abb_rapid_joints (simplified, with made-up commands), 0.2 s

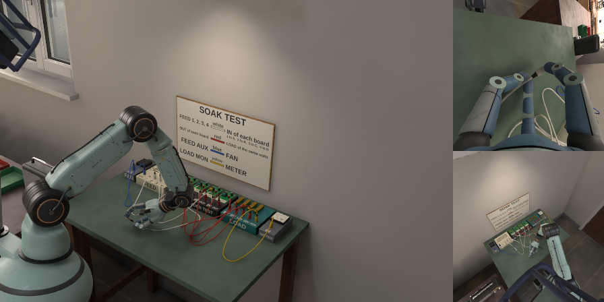R joints 22 45 107 39 68 -107, 336 -1 33, -30 72 -63, 67 63 39, 23, tips 0 -9 147, 34 20 152, -9 4 147. Torso joints 262. Base. Camera -738 -1161 1131, 74 51 -45, 58 -81 3
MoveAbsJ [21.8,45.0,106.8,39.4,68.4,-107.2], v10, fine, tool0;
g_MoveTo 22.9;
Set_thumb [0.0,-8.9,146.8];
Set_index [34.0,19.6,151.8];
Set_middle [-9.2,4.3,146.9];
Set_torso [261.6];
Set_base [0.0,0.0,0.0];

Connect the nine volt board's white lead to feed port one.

MoveAbsJ [21.9,44.7,106.9,39.3,68.5,-107.1], v10, fine, tool0;
g_MoveTo 8.0;
Set_thumb [0.0,-6.4,145.0];
Set_index [24.6,14.0,150.1];
Set_middle [-5.8,2.7,145.0];
Set_base [0.1,0.2,0.0];
